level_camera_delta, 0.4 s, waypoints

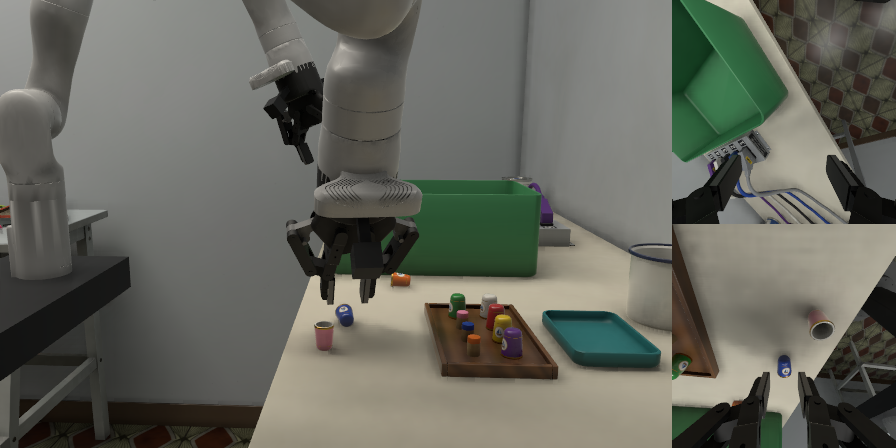R 13 179 613, -5 90 44, -99 0 -12, 31. L -17 66 1046, 38 93 -1, -75 31 59, 85. Camera 232, 0 19 98, 100 0 0

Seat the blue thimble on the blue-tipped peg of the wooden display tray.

R499521499500499501500 L500500500
